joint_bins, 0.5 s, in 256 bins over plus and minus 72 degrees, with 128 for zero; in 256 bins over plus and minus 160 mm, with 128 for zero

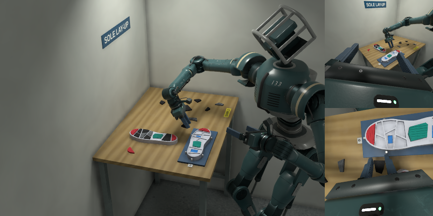R joints 71 65 -84 96 -73 91 -114, 371 -309 76, -39 27 -88, 59 80 -1, 32. L joints 23 46 5 109 -55 75 -65, 427 207 341, 18 -98 -7, -94 -15 -31, 110. Torso joints 410. Base. Camera 1263 1256 1179, -37 -79 -49, -89 45 -4

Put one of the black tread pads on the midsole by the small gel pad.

130 119 126 134 121 139 109 65 128 128 128 128 128 128 128 255 128 128 128 128
